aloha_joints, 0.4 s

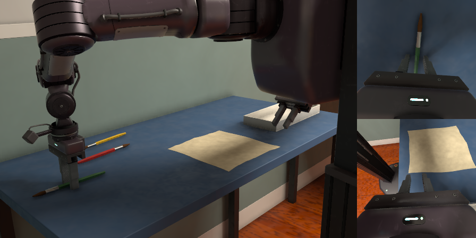R joints 102 69 -137 112 -32 36 -151, 348 -169 62, -20 74 -64, 97 26 1, 30. L joints 89 85 -112 93 -66 -2 21, 378 501 12, 0 0 -100, 97 23 0, 36. Torso joints 721. Base. Camera -559 659 434, 86 -43 -28, -46 -89 -3
[1.545, 1.485, -1.963, 1.630, -1.149, -0.029, 0.370, 0.33, 1.774, 1.198, -2.392, 1.955, -0.554, 0.634, -2.631, 0.28, 0.721, 0.000, 0.000, 0.000]

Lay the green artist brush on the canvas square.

[1.548, 1.488, -1.959, 1.634, -1.156, -0.029, 0.370, 0.05, 1.774, 1.198, -2.392, 1.955, -0.554, 0.634, -2.631, 0.28, 0.721, 0.000, 0.000, 0.000]
